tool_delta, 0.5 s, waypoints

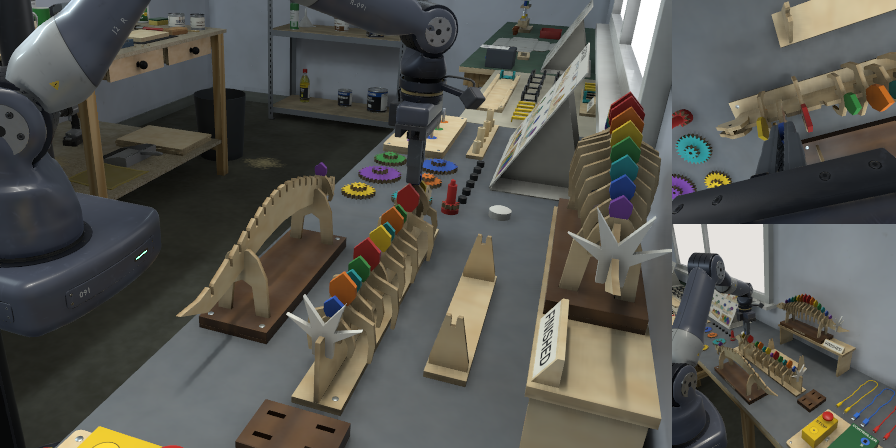R 137 345 952, 0 100 0, -35 0 -94, 5. Base. Camera 491, 2 42 91, 100 -4 0

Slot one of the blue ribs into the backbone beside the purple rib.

R443512437500499500495 B500500500
